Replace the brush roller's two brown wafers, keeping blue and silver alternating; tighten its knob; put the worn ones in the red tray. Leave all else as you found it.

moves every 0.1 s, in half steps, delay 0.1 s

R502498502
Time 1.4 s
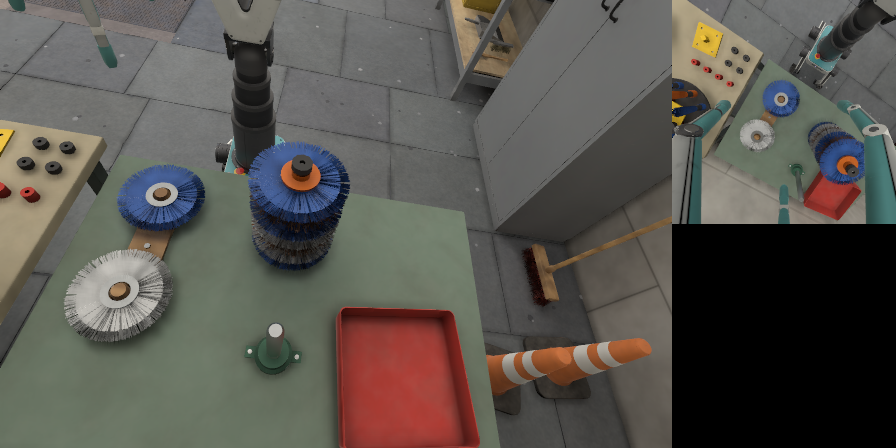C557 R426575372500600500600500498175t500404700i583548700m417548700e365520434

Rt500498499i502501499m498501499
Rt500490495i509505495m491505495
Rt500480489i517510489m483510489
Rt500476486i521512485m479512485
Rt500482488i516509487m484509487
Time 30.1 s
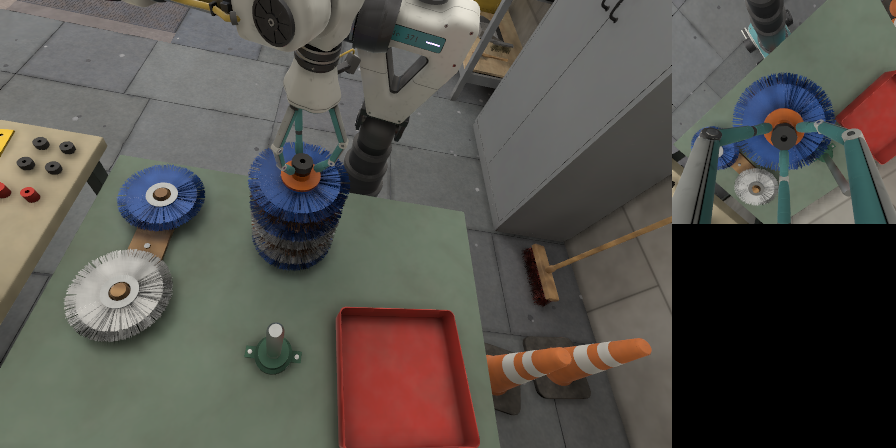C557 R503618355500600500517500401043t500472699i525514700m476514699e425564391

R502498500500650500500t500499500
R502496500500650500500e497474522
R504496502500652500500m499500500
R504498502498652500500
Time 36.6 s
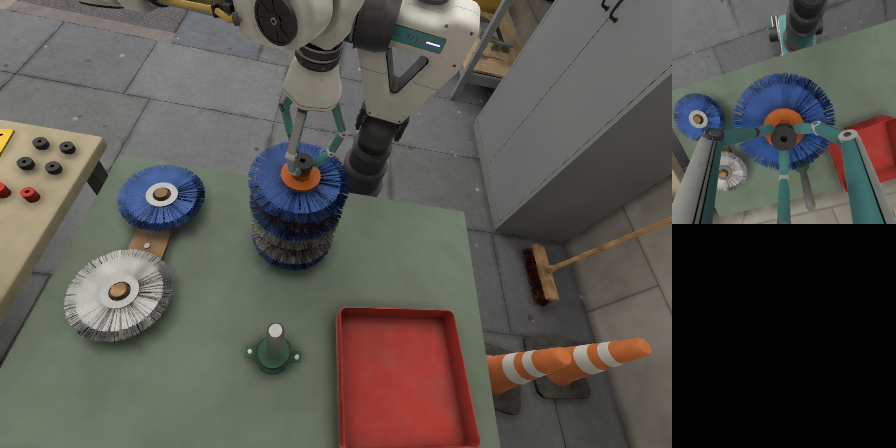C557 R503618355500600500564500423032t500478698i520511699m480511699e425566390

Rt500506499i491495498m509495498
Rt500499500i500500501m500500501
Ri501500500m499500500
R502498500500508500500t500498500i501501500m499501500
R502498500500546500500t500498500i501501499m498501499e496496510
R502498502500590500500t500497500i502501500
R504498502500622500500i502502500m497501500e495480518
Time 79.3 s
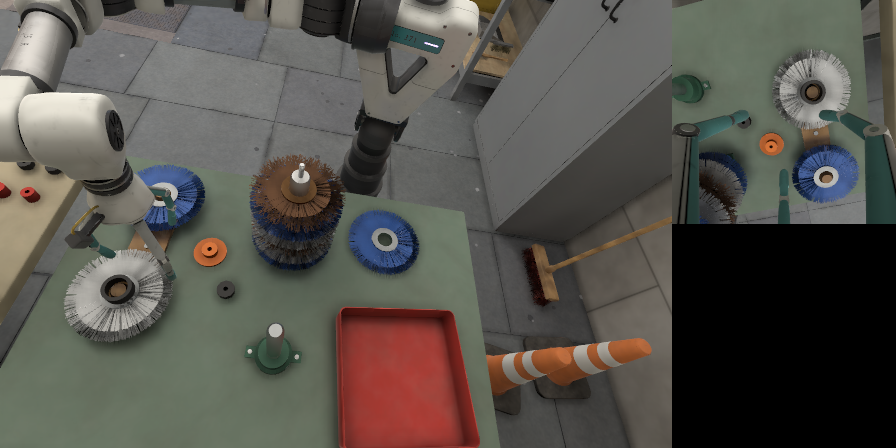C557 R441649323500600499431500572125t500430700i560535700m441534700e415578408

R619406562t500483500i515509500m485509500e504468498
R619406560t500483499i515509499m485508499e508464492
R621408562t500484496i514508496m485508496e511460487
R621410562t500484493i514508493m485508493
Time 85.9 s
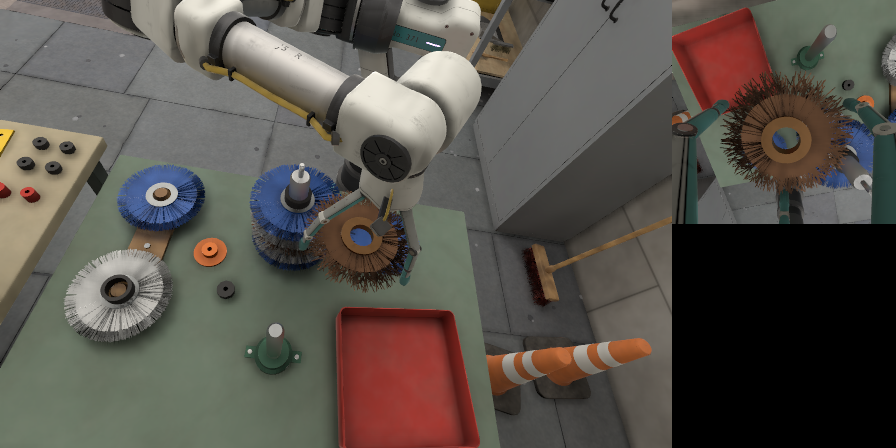C557 R533626319500600501431499572175t500402698i589552695m412552696e455557361

R581598404
R581598404
R581598404
R581598404
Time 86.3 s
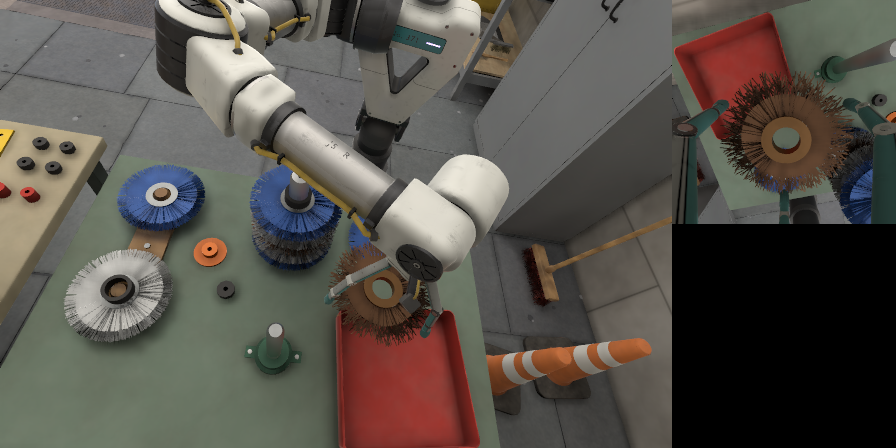C557 R546642303500600501431499572175t500402698i589552695m412552695e471566349

R581598404
R581598406
R574590414
R564578425
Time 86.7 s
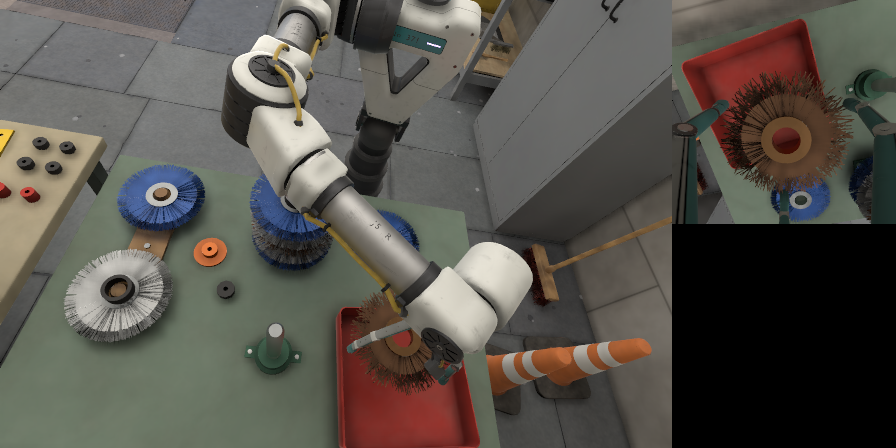C557 R559659286500600501431499572175t500402698i589552695m412552696e491578342

R547560444
R532542464
R515524483
R506510494
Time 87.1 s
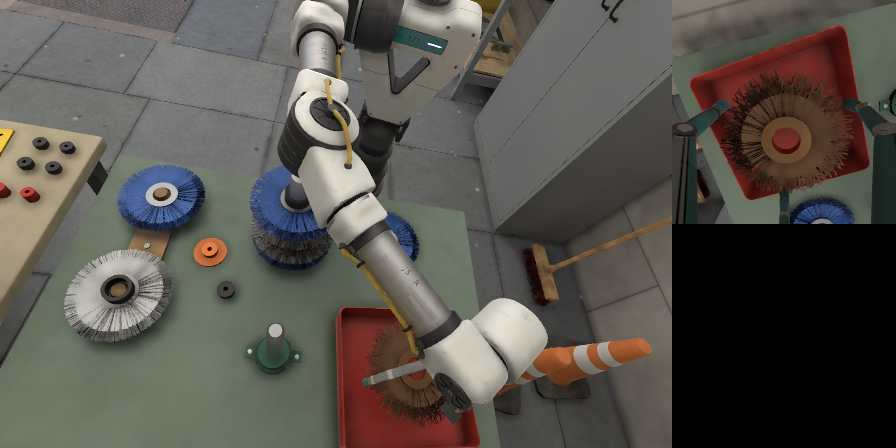C557 R568671275500600501431499572175t500402698i589552695m412552696e508587340

hold
Ri469483509m528485508
hold
hold
hold
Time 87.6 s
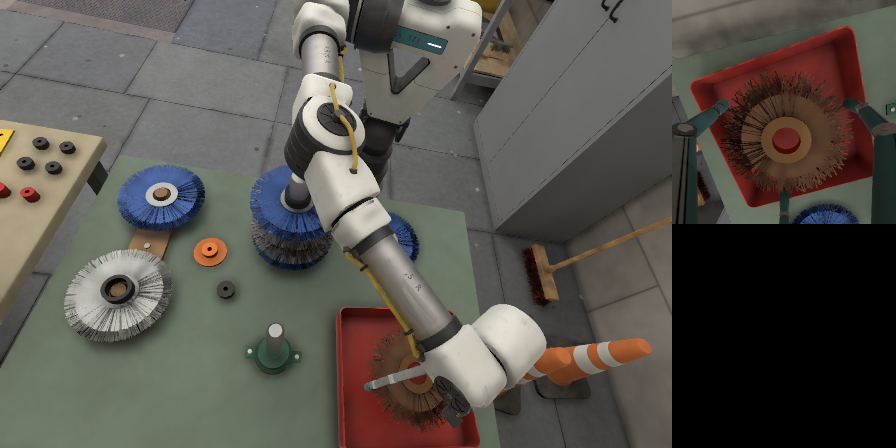C557 R569673274500600500431500572175t500402698i589552695m412552695e510588341

hold
R500496502
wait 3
R502514502
R502534502
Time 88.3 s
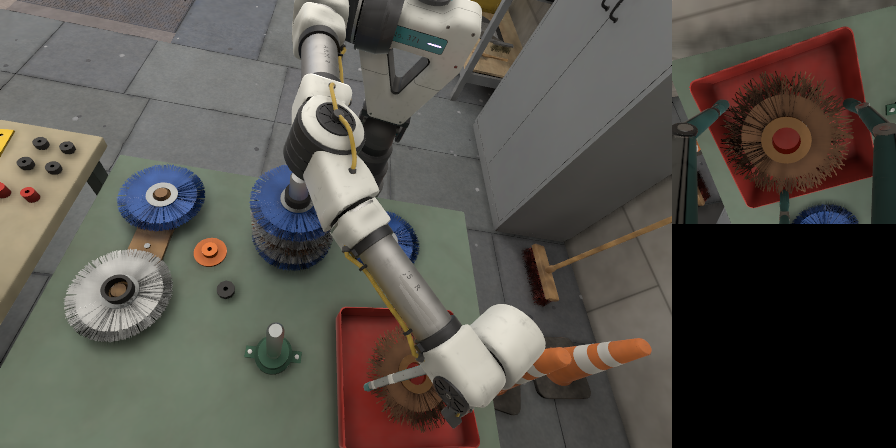C557 R569673274500600500431500572175t500402698i589552695m412552695e509588340

R502554502
R502560502
R502562502
R502560500
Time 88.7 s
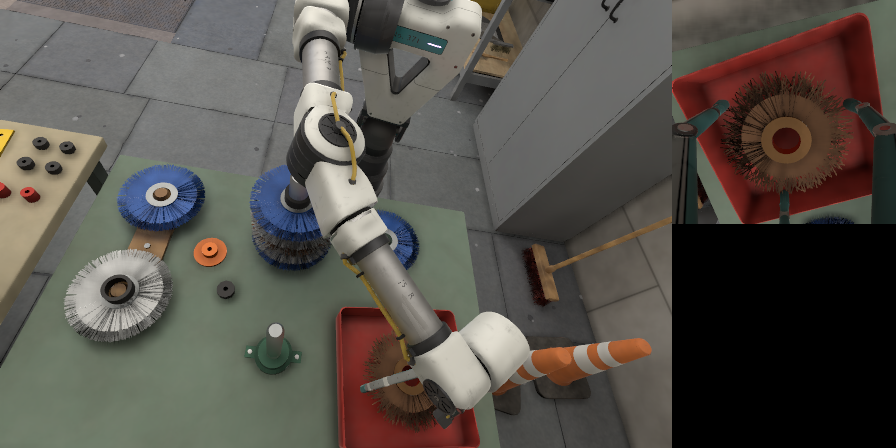C557 R569682274500600500431500572175t500402698i589552695m412552695e511592341

R502552502
R502540502
R502524502
hold
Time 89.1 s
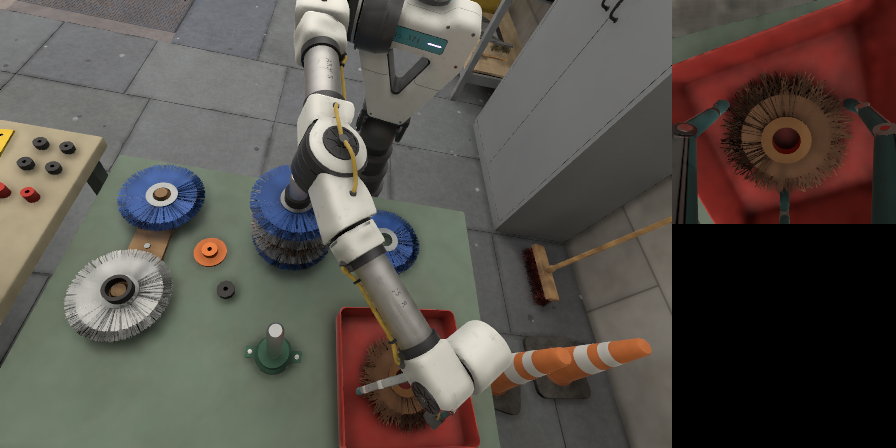C557 R569690274500600500431500572175t500402698i589552695m412552695e513598341

hold
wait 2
R500498504t500510503i485491506m513493505
R500500504t500499500i500500501m500500501
Ri501500499m499500499
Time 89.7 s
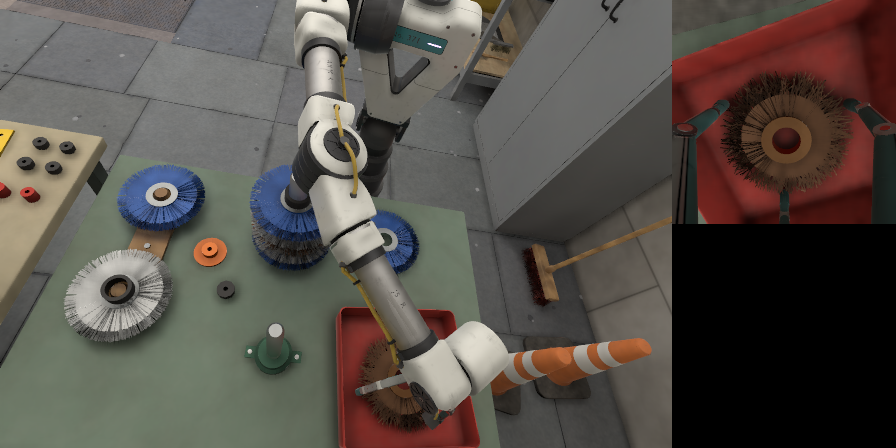C557 R569692274500600500431500572175t500402698i589552695m411552695e513599342

R502494502t500498500i501500499m499500499
R502468502t500498500i501501498m499501498
R502438502t500498500i502502498m498502498
R500410504t500490494i508504494m492504494
